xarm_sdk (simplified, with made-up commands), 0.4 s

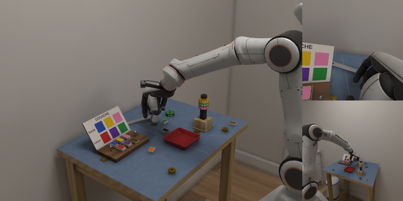R 686 102 51, 7 20 -98, 93 -35 0, 22, tips 23 36 155, 24 97 156, 9 62 105, -14 57 94, -30 55 85. Camera -340 874 739, 72 -56 -42, -62 -78 -3
arm.set_servo_cartesian([685.9, 102.4, 51.2, -179.7, -12.3, 69.2])
arm.set_gripper_position(136)
arm.move_thumb(23.5, 36.1, 154.8)
arm.move_index(23.8, 96.8, 156.3)
arm.move_middle(9.0, 61.7, 105.3)
arm.move_ring(-13.8, 57.1, 93.8)
arm.move_little(-30.4, 55.3, 84.6)

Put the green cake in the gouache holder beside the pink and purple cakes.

arm.set_servo_cartesian([692.8, 56.6, 48.5, -179.8, -15.1, 79.9])
arm.set_gripper_position(138)
arm.move_thumb(23.5, 36.2, 154.8)
arm.move_index(23.4, 96.7, 156.2)
arm.move_middle(9.0, 61.8, 105.5)
arm.move_ring(-13.9, 57.1, 94.0)
arm.move_little(-29.6, 55.3, 83.9)
